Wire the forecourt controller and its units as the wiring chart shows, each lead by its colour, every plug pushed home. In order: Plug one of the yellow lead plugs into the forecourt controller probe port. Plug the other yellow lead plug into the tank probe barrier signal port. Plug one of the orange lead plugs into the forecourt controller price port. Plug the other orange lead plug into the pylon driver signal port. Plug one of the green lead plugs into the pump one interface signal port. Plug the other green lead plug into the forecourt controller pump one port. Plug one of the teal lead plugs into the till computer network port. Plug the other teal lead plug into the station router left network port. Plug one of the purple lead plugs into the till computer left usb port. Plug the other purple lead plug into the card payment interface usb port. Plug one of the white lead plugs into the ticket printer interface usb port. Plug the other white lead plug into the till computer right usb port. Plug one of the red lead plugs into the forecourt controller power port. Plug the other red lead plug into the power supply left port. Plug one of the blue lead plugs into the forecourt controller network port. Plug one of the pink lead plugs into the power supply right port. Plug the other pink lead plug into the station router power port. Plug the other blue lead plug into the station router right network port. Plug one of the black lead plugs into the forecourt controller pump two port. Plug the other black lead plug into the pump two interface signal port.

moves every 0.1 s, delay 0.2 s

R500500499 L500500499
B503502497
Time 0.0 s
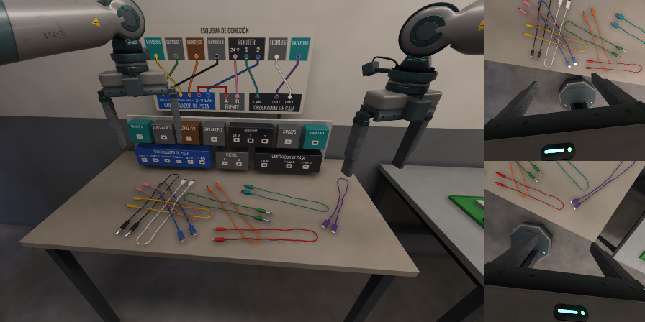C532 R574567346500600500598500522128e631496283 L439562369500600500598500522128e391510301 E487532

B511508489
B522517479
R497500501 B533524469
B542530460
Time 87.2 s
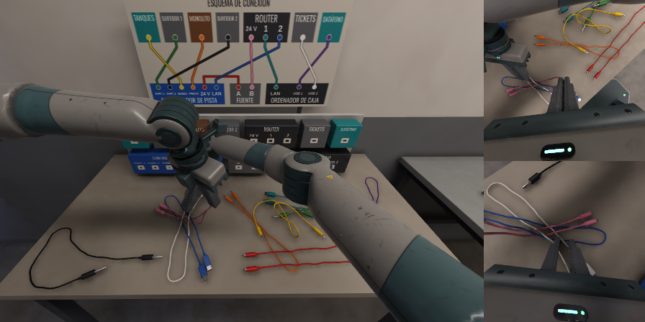C536 R447646374457584468441500581022e534576335 L480601342516597521579500439002e385532323 E500536

L500436500
R501504499 L500436500
L500436500
L501436500
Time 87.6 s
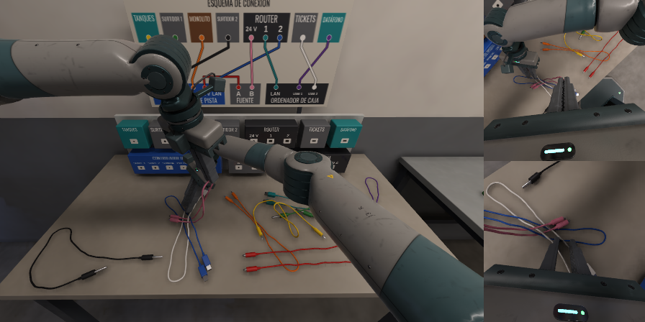C536 R447646374457585469441500581024e535575335 L480577342516597520579500439002e386517317 E500536

L501436500
L501436500e510470488
L500436500e511470487
R502502498500500500505 L500437500e512471487
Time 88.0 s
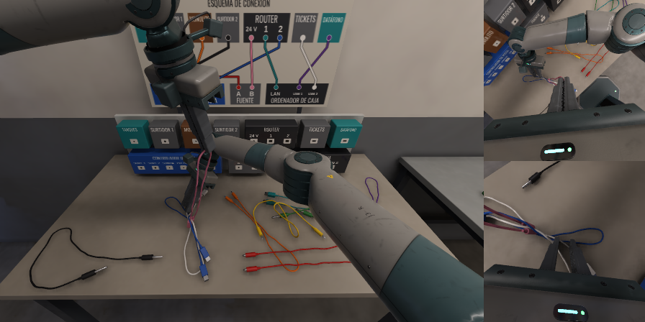C536 R447646374457585469441500581024e534576335 L480556343516597520579500439002e389507314 E500536

R508493497 L500443500e513475489
R518482495500501500500 L501452500e512479491
R532472491500504500500 L501464500
R543466485500507500500 L502474499
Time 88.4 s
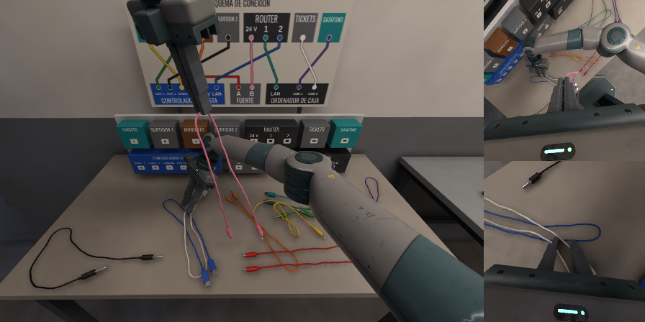C536 R448646374457585469441500581029e536575335 L480537343516597520579500439002e392500310 E500536

R556465480499510500500e587474506 L502485499
R565467476499512501500e596472499 L501493499
R572469474499514501500
R575471473499516501500
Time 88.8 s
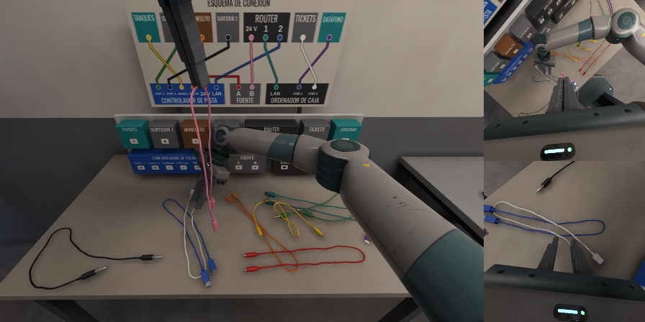C536 R460636370455585472447499585029e558569338 L480527343516597520579500439002e395495308 E500536

R577473474498518501500
R578476475498519501500e591478467
R578477477498520501500
R578479478499520500500
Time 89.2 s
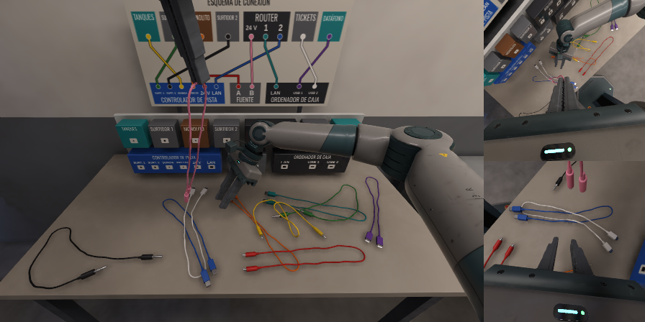C536 R484626362450585481463499593029e591559333 L480526343516597520579500439002e395495308 E500536

R579479479499521500500
R579480480499522500500e575485442
R579480481499523501500e571487436
R579480482499523501500e566490431
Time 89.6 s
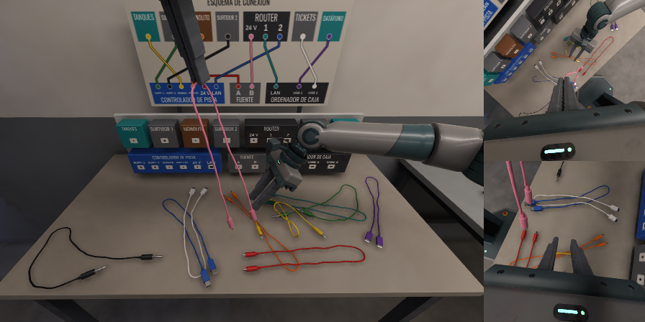C536 R510618355446584493486499599029e620553319 L480526343516597520579500439002e395495308 E500536

R579481483499524501500e560495427
R580482484499524501500e553497424
R580482485500524500500
R581481486500523500500
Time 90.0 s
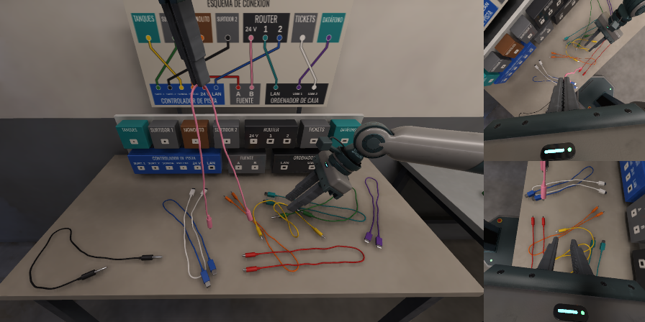C536 R536613349445583508513499599029e643550296 L480526343515597520579500439002e395495308 E500536

R581482487500523500500
R582482488499523500500
R582482489500523500500
R583481491500522500500
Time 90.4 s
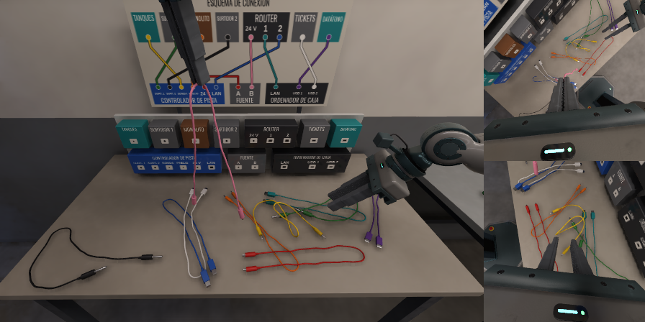C536 R566605344449583525543499590029e660552262 L480526343516597520579500439002e395495308 E500536

R584481492500521500500
R584481493500520500500
R565486495500515500500
R538491497500509500500
